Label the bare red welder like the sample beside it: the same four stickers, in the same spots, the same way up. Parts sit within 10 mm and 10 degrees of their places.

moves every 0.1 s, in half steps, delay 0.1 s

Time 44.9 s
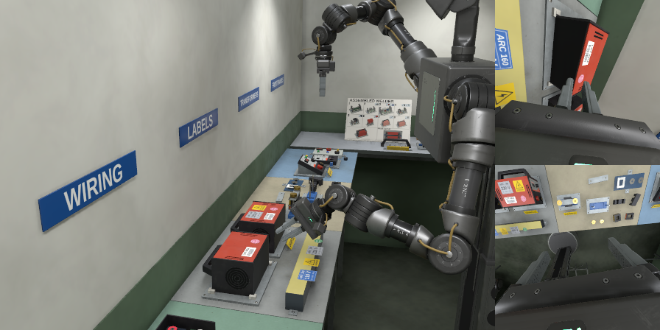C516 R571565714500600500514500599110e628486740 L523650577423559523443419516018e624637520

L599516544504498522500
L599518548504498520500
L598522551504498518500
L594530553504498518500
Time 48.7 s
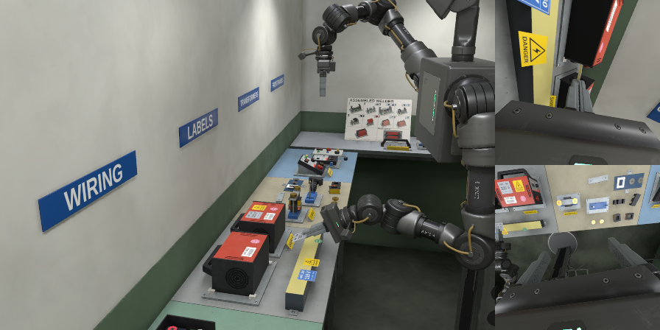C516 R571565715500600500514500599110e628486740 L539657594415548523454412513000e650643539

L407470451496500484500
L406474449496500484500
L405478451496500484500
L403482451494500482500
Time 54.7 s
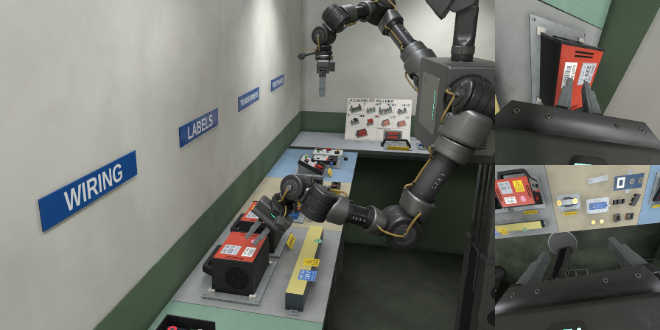C516 R571565715500600500514500599110e628486740 L501650570439577516426436521018e601633551

L583498504512502541500
L604504512512502539500
L616508516509500533500
L621512520507500529500
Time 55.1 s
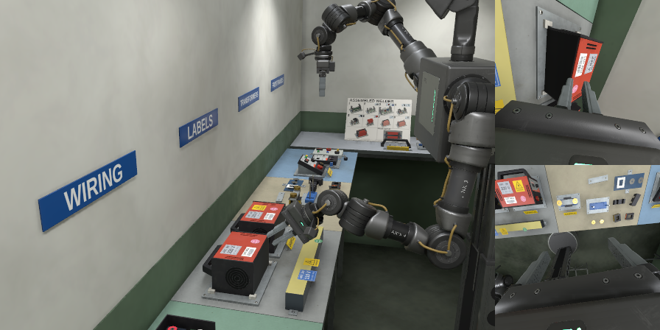C516 R571565714500600500514500599110e628486740 L517650571422558522444418515018e627641538

L619516522506498523500
L617524524506498521500
L613534525506498520500
L603548524504500518500
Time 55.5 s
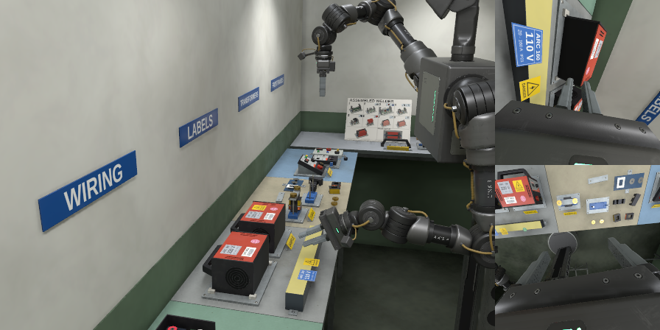C516 R571565715500600500514500599110e628486740 L540654575413544524457410511018e658642540

L585570524503500514500
L561590522503500512500
L530584517
L505566510500500504500
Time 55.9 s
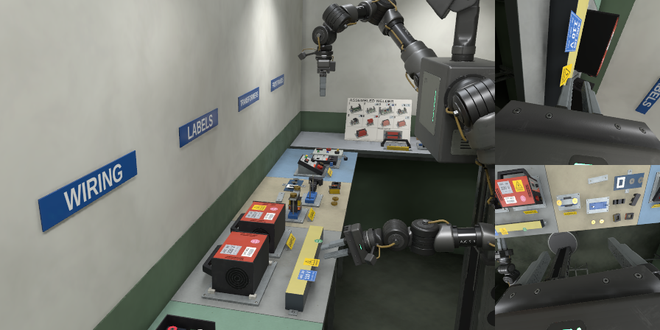C516 R572565715500600500514500599110e628486740 L555668579410535525466406509018e678637544

L494536505
hold
hold
hold
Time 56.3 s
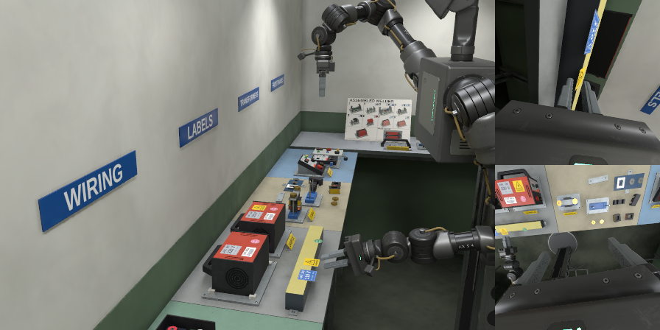C516 R571565715500600500514500599110e628486740 L555674580409534525467406509018e678637545

hold
L484502504500498500500
L469506507
L465506508
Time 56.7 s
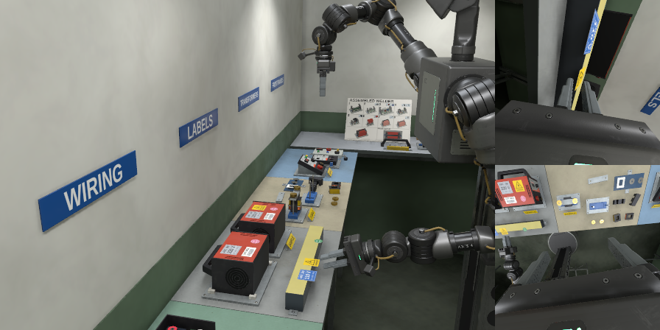C516 R571565714500600500514500599110e628486740 L554674581409534524467406509018e677637546

L474504505
hold
hold
hold
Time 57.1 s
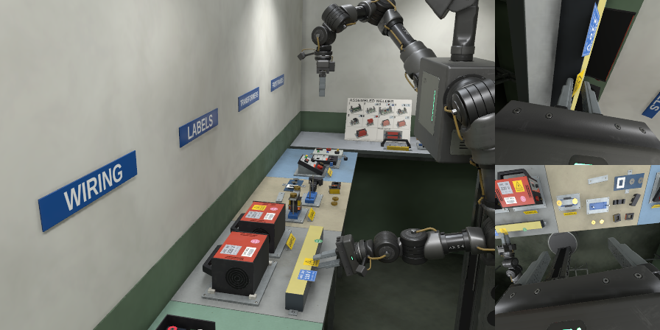C516 R571565715500600500514500599110e628486740 L549675582409534524467406509018e672639548

L500500500502500500482
hold
L498500500500500500500
L500500500
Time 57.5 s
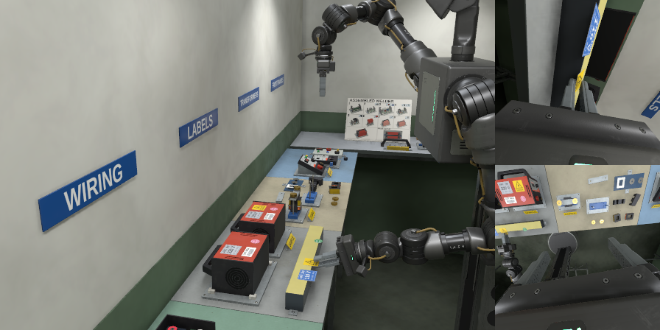C516 R571565715500600500514500599110e628486740 L549675582409534524467406508003e672639547

hold
hold
hold
hold
L500490500
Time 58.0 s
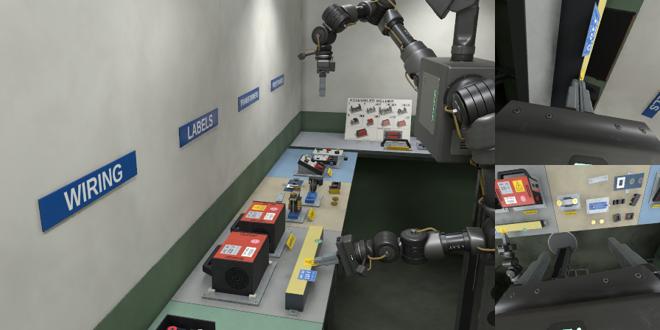C516 R571565715500600500514500599110e628486740 L549675582409534524467406509000e672639548

L500478500
L498460500500500498500
L490440501500500498500
L478434502497500490500
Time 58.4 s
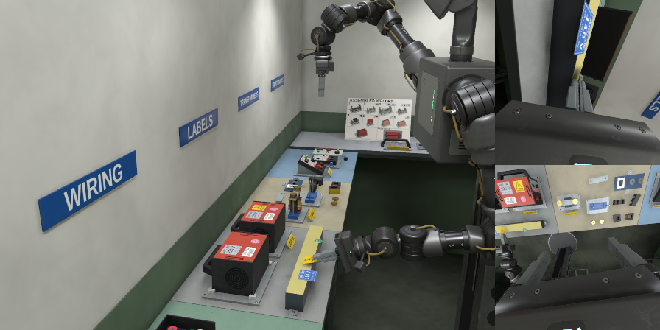C516 R570565715500600500514500599110e628486740 L548670582410536524465407509000e672639548

L454432507496500484500
L429434509496500480500
L413444511496500480500
L405456512494502480500
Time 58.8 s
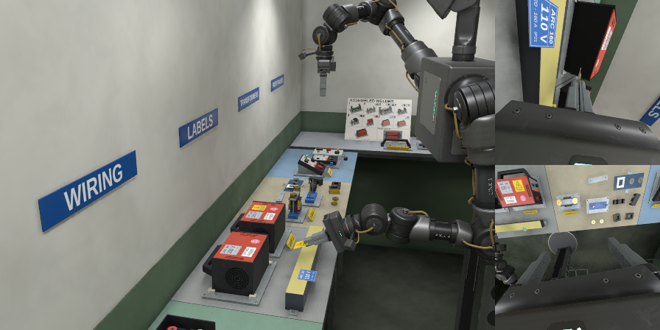C516 R572565715500600500514500599110e628486740 L539658583414546523456411511000e664641551

L405464514494502480500
L403468514494500480500
L403474514494500480500e366490524
L401480514494500479500e363480520
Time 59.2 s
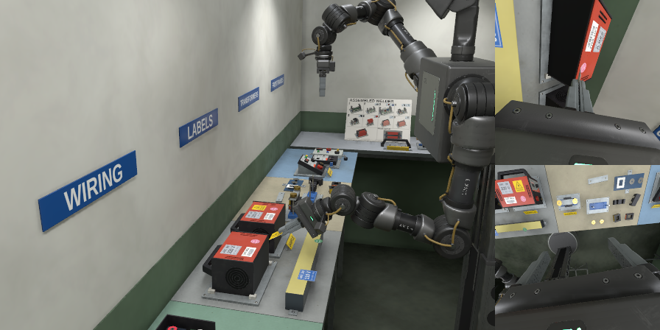C516 R571565714500600500514500599110e628486740 L520651586421557521445418515000e639643557

L399486514493500475500e363468520
L401494516493500473500e364456524
L407502515493502471500e370448523
L431508513493502473500e397454516
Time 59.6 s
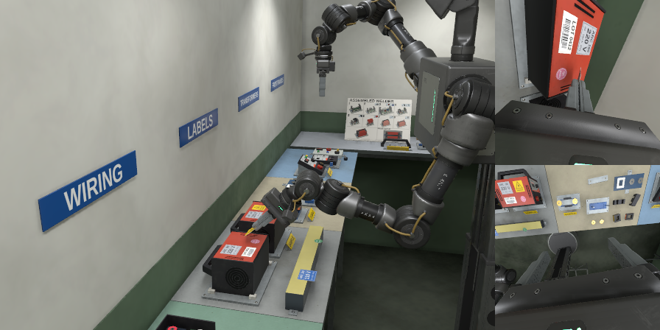C516 R571565715500600500514500599110e628486740 L501649589432570519432429519000e613637561

L457510508494500480500e431464513
L482508504497500488500e466482505
Le488494503
L502500500500500500500
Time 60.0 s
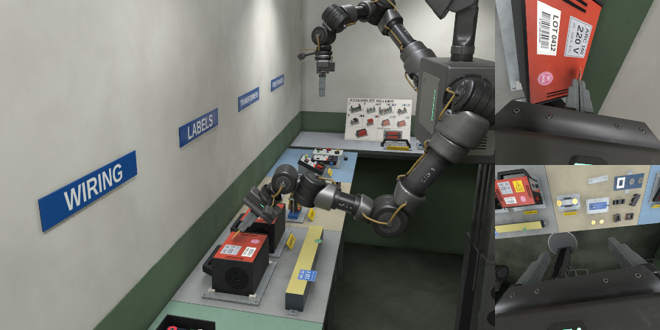C516 R571565715500600500514500599110e628486740 L492651590441579517424439521000e598630564

hold
hold
hold
L498512500496500484500
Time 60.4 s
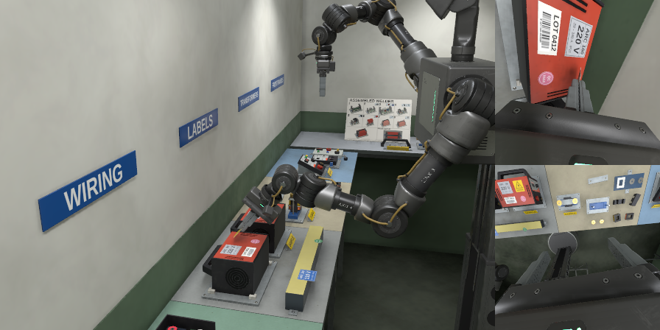C516 R571565715500600500514500599110e628486740 L493651590441579517424438521000e598630564

L496524500491500471500
L492530503488500461500
L496532500488500459500
L498526500490500459500
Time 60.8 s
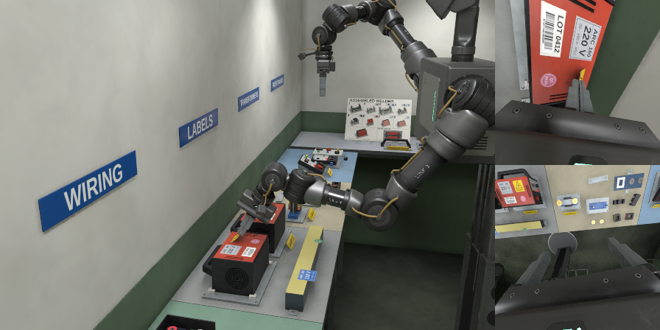C516 R571565715500600500514500599110e628486740 L492655591456589512414455524000e591625565

L500520500490500459500
L502514500490500463500
L502510500491500469500
L502508500494500480500
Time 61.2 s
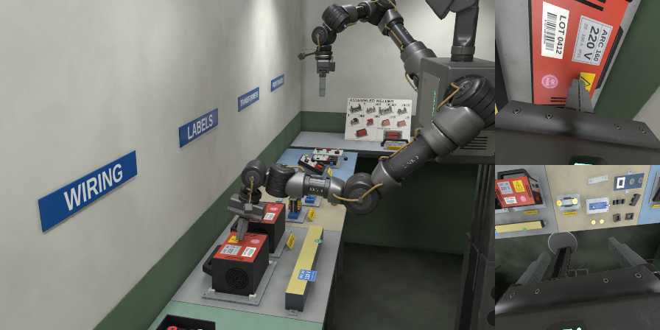C516 R571565715500600500514500599110e628486740 L492659591481598505406480526000e578614568

hold
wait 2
L500500500
hold
hold
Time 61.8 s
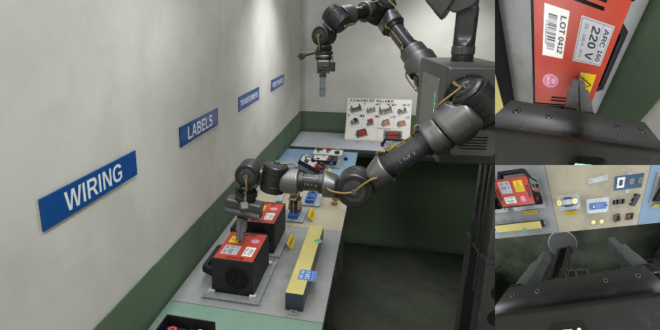C516 R571565715500600500514500599110e628486740 L492659591487599503405486527000e574609569

hold
L500500500500500500518
hold
hold
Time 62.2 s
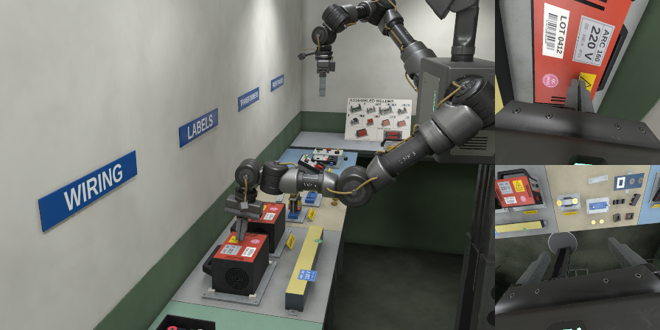C516 R571565715500600500514500599110e628486740 L492659591487599503405487527010e574609569

hold
L504500498500500498500
L512504497497500492500
L518506494496500484500
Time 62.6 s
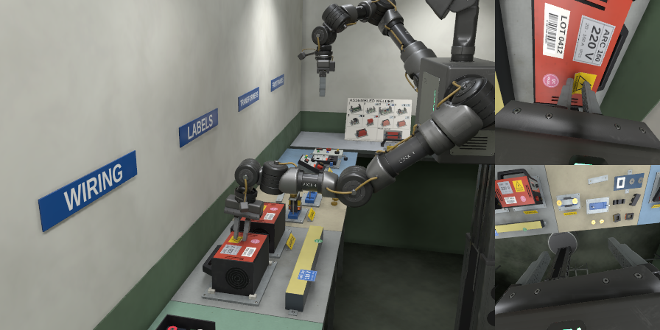C516 R571565715500600500514500599110e628486740 L492659591488599503404488527018e574609569

L520506494496500482500
L521504494497500486500
L521504494497500492500
L520504494
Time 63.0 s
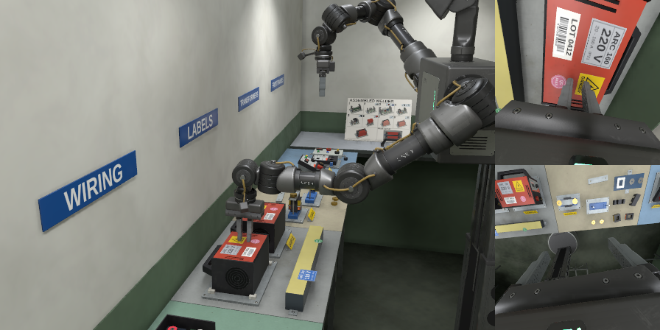C516 R571565715500600500514500599110e628486740 L495660590497600501404497527017e572607569

hold
hold
hold
hold
L502496498503500512500
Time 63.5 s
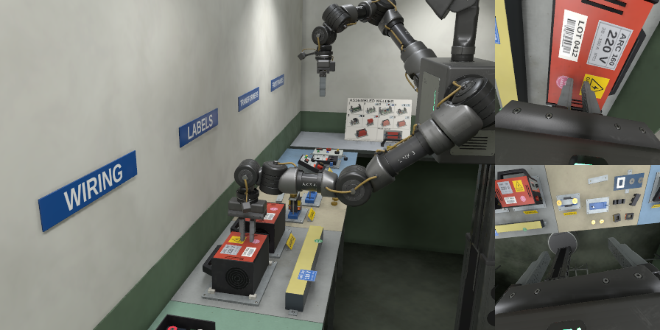C516 R571565715500600500514500599110e628486740 L497660589498600500404498527018e573609569

L502488498506500523500
L504480498509500533500
L506474499510500537500
L512476497510500539500
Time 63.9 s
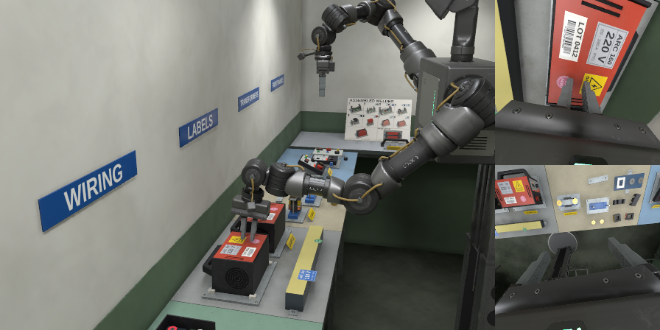C516 R571565715500600500514500599110e628486740 L497658589486599504405486526018e579616567

L514476497510500541540
L518478494512500539540
L521478494512500539540
L529478491512500539540
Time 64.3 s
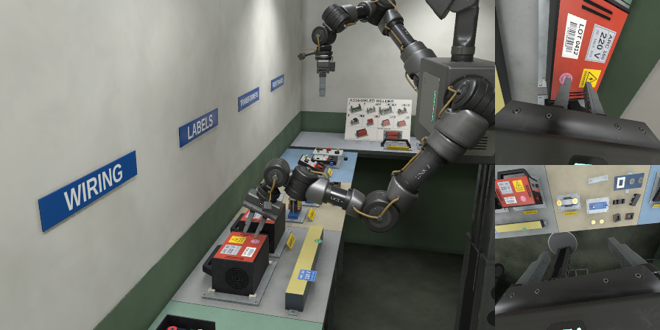C516 R571565715500600500514500599110e628486740 L500653588461591511412459525032e593627563

L539478490510500541540
L553476487510500539540
L565470483510500539535e617542486
L578462478510500539500e628536495
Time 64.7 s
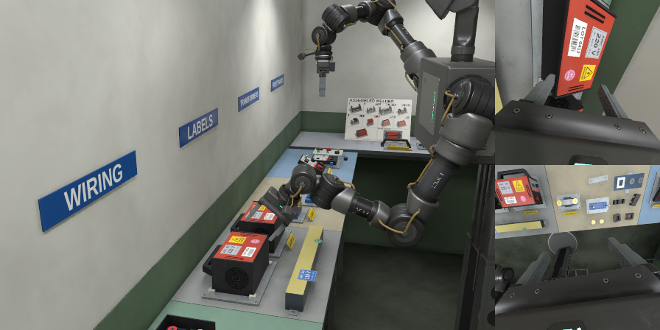C516 R571565715500600500514500599110e628486740 L507649586439577517426436521090e611637560

L586456475510500537500e633528503
L576460478509500529500e611516505
L557468484506500520500e577508502
L529484493
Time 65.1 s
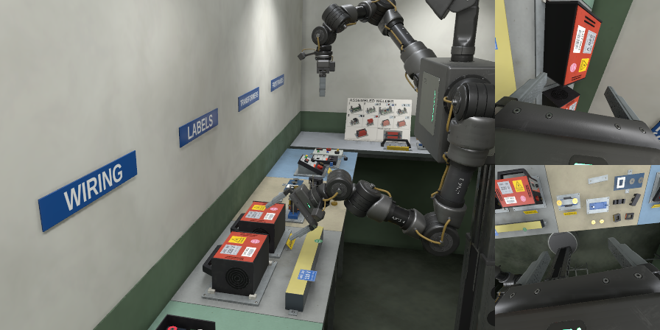C516 R571565715500600500514500599110e628486740 L523641582422559521443420516110e635642560

hold
hold
hold
hold
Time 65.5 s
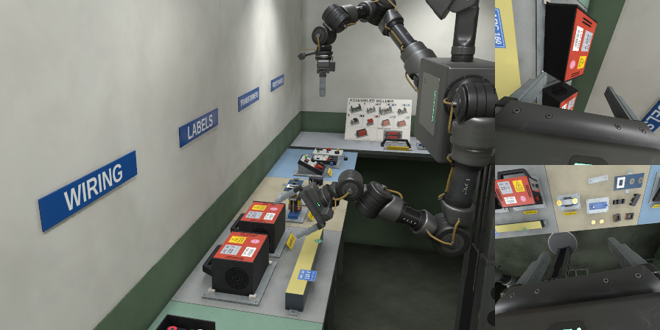C516 R571565715500600500514500599110e628486740 L526639581420556522446417515110e640643560

hold
hold
hold
hold
